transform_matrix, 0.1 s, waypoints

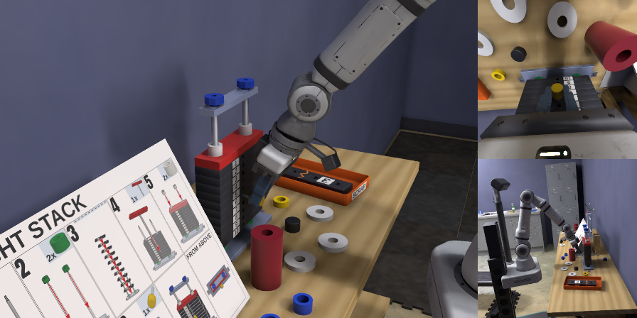R 492 -72 931, 39 -10 -91, 25 97 0, 22. Camera 347 801 1378, 19 -90 -39, -98 -21 0
matrix: -0.884 0.251 0.394 0.492 0.230 0.968 -0.101 -0.072 -0.407 0.001 -0.914 0.931; gripper: 0.022

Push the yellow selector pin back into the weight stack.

matrix: -0.883 0.259 0.391 0.508 0.237 0.966 -0.104 -0.076 -0.405 0.001 -0.914 0.931; gripper: 0.000
